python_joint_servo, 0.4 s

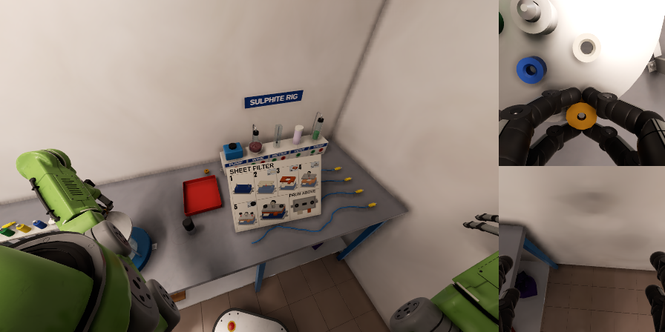R joints 49 -3 72 68 130 129 -132, 425 -611 1120, 33 -47 -82, -82 -57 0, 126, tips 18 -74 147, 18 74 147, -18 74 147, -18 -74 147. L joints 61 8 85 15 127 139 -17, 323 623 1009, 0 0 -100, -11 99 0, 0, tips 19 7 145, 18 -9 146, -18 -7 146, -18 8 146. Torso joints 734. Base. Camera 113 18 1584, 69 15 -70, 21 -98 0
right.servo_j([0.851, -0.052, 1.257, 1.194, 2.274, 2.245, -2.298])
right.gripper.move(0.126)
right.move_thumb(0.018, -0.074, 0.147)
right.move_index(0.018, 0.074, 0.147)
right.move_middle(-0.018, 0.074, 0.147)
right.move_ring(-0.018, -0.074, 0.147)
left.servo_j([1.058, 0.131, 1.492, 0.271, 2.216, 2.428, -0.302])
left.gripper.move(0.000)
left.move_thumb(0.019, 0.007, 0.145)
left.move_index(0.018, -0.009, 0.146)
left.move_middle(-0.018, -0.007, 0.146)
left.move_ring(-0.018, 0.008, 0.146)
torso.move(0.734)
base.move(0.000, 0.000, 0.000)

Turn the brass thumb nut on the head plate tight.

right.servo_j([0.851, -0.052, 1.259, 1.194, 2.272, 2.248, -2.300])
left.servo_j([1.058, 0.132, 1.496, 0.263, 2.213, 2.428, -1.265])
left.move_thumb(0.019, 0.008, 0.146)
left.move_index(0.018, -0.007, 0.146)
left.move_middle(-0.018, -0.008, 0.146)
left.move_ring(-0.018, 0.009, 0.146)
